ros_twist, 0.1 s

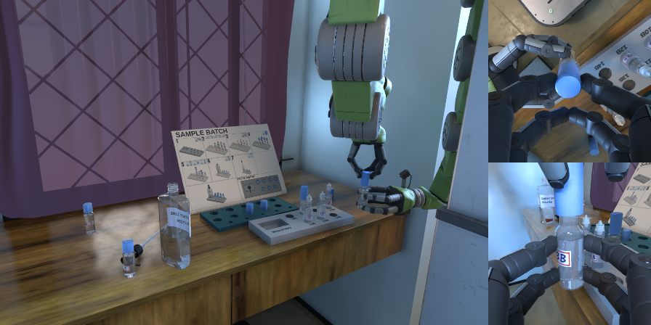R 296 -125 851, 34 94 0, 94 -34 0, 20, tips 18 -17 147, 18 19 147, -18 19 146, -18 -17 147. L 313 -130 933, -1 0 -100, 65 76 0, 17, tips 18 15 146, 18 -18 146, -18 -6 143, -18 5 143. Base. Camera -347 646 1206, 85 -47 -25, -48 -88 1

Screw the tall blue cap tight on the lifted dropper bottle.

right_twist: {linear: {x: 0.000, y: 0.000, z: 0.000}, angular: {x: 0.00, y: 0.00, z: 0.00}}
right_gripper: {position: 0.005}
right_thumb: {thumb_x: 0.000, thumb_y: 0.000, thumb_z: 0.000}
right_index: {index_x: 0.000, index_y: 0.000, index_z: 0.000}
right_middle: {middle_x: 0.000, middle_y: 0.000, middle_z: 0.000}
right_ring: {ring_x: 0.000, ring_y: 0.000, ring_z: 0.000}
left_twist: {linear: {x: -0.034, y: -0.023, z: -0.004}, angular: {x: -0.04, y: 0.01, z: -2.17}}
left_gripper: {position: 0.003}
left_thumb: {thumb_x: 0.000, thumb_y: 0.000, thumb_z: 0.000}
left_index: {index_x: 0.000, index_y: 0.000, index_z: 0.000}
left_middle: {middle_x: 0.000, middle_y: 0.000, middle_z: 0.000}
left_ring: {ring_x: 0.000, ring_y: 0.000, ring_z: 0.000}
cmd_vel: {linear: {x: 0.000, y: 0.000}, angular: {z: 0.00}}
